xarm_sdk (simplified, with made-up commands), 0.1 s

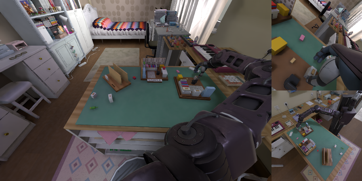R 255 -741 77, 3 3 -100, 75 -66 1, 44, tips 13 11 104, 20 68 105, 5 68 105, -9 33 55, -19 34 49. Base. Head -38 46. Camera 102 -65 470, 55 -42 -72, -62 -79 -1
arm.set_servo_cartesian([255.0, -740.9, 77.3, 179.7, -2.3, 48.6])
arm.set_gripper_position(467)
arm.move_thumb(12.6, 11.2, 104.3)
arm.move_index(20.3, 67.9, 105.5)
arm.move_middle(5.5, 68.2, 104.9)
arm.move_ring(-8.5, 33.4, 55.1)
arm.move_little(-18.5, 33.6, 49.4)
base.move(0.0, 0.0, 0.0)
head.move(-38.1, 46.0)

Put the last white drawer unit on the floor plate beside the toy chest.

arm.set_servo_cartesian([269.5, -710.7, 90.1, 179.6, -1.3, 56.0])
arm.set_gripper_position(486)
arm.move_thumb(12.7, 10.1, 104.3)
arm.move_index(20.3, 68.7, 105.4)
arm.move_middle(5.4, 69.0, 104.9)
arm.move_ring(-8.6, 33.6, 54.3)
arm.move_little(-17.5, 32.6, 49.4)
base.move(-0.1, 0.0, 0.0)
